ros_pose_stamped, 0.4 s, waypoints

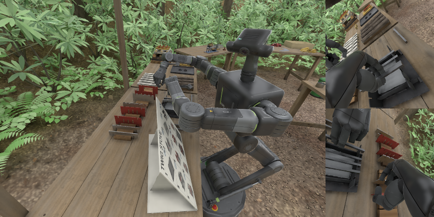R 392 -421 142, -1 0 -100, 66 75 0, 7, tips 18 31 106, 18 63 108, 7 43 74, -10 40 66, -22 39 60. L 321 -260 109, -5 -7 -100, 33 94 -8, 3, tips 15 -37 124, 23 -55 125, 6 -55 125, -10 -43 56, -22 -42 51. Base. Camera 577 596 644, -16 -81 -56, -98 18 4
right_pose: {position: {x: 0.3924, y: -0.4213, z: 0.1418}, orientation: {x: -0.355, y: -0.935, z: 0.001, w: 0.003}}
right_gripper: {position: 0.0074}
right_thumb: {thumb_x: 0.0177, thumb_y: 0.0309, thumb_z: 0.1063}
right_index: {index_x: 0.0177, index_y: 0.0632, index_z: 0.1080}
right_middle: {middle_x: 0.0066, middle_y: 0.0434, middle_z: 0.0740}
right_ring: {ring_x: -0.0098, ring_y: 0.0402, ring_z: 0.0657}
right_little: {little_x: -0.0216, little_y: 0.0388, little_z: 0.0597}
left_pose: {position: {x: 0.3206, y: -0.2596, z: 0.1091}, orientation: {x: -0.169, y: -0.985, z: 0.040, w: 0.019}}
left_gripper: {position: 0.0030}
left_thumb: {thumb_x: 0.0147, thumb_y: -0.0370, thumb_z: 0.1240}
left_index: {index_x: 0.0230, index_y: -0.0550, index_z: 0.1249}
left_middle: {middle_x: 0.0057, middle_y: -0.0551, middle_z: 0.1252}
left_ring: {ring_x: -0.0103, ring_y: -0.0430, ring_z: 0.0556}
left_little: {little_x: -0.0219, little_y: -0.0419, little_z: 0.0505}
base: {forward: 0.0000, left: 0.0000, turn_left: 0.000}

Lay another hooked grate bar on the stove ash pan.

right_pose: {position: {x: 0.3925, y: -0.4211, z: 0.1420}, orientation: {x: -0.355, y: -0.935, z: 0.001, w: 0.003}}
right_index: {index_x: 0.0177, index_y: 0.0626, index_z: 0.1079}
right_middle: {middle_x: 0.0066, middle_y: 0.0436, middle_z: 0.0735}
right_ring: {ring_x: -0.0098, ring_y: 0.0402, ring_z: 0.0654}
right_little: {little_x: -0.0213, little_y: 0.0389, little_z: 0.0591}
left_pose: {position: {x: 0.3194, y: -0.2601, z: 0.1015}, orientation: {x: -0.176, y: -0.983, z: 0.043, w: 0.015}}
left_gripper: {position: 0.0000}
left_thumb: {thumb_x: 0.0168, thumb_y: -0.0526, thumb_z: 0.1186}
left_index: {index_x: 0.0215, index_y: -0.0467, index_z: 0.1215}
left_middle: {middle_x: 0.0054, middle_y: -0.0476, middle_z: 0.1216}
left_ring: {ring_x: -0.0104, ring_y: -0.0432, ring_z: 0.0552}
left_little: {little_x: -0.0212, little_y: -0.0411, little_z: 0.0512}
